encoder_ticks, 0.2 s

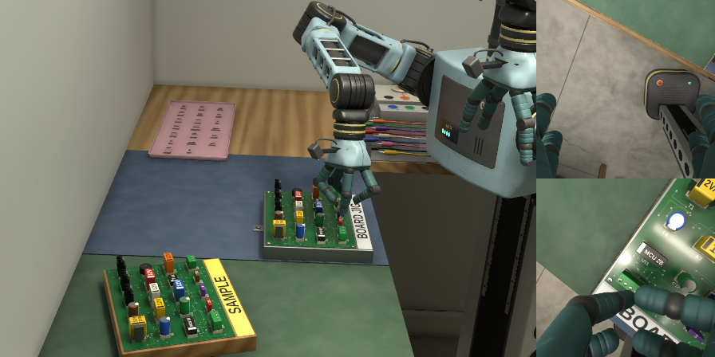R joints 115 14 -105 96 -70 65 -21, 440 66 93, 12 23 -97, 18 -96 -21, 0, tips 2 1 131, 19 14 107, -19 13 105, -19 -13 106. L joints 169 47 -146 73 -51 115 -81, 403 403 355, 0 0 -100, 0 -100 0, 112, tips 19 66 131, 19 -66 131, -19 -66 131, -19 66 131. Torso joints 632. Base. Camera 1200 1217 755, -42 -81 -40, -90 44 5
3360,2203,855,3145,1248,2789,1811,0,2,1,131,19,14,107,-19,13,105,-19,-13,106,3969,2578,383,2875,1472,3356,1131,112,19,66,131,19,-66,131,-19,-66,131,-19,66,131,632,0,0,2048

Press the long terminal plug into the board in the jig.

3357,2201,853,3145,1245,2785,1813,0,1,1,132,19,13,106,-19,13,105,-19,-12,105,3969,2578,383,2875,1472,3356,1131,112,19,66,131,19,-66,131,-19,-66,131,-19,66,131,632,0,0,2048
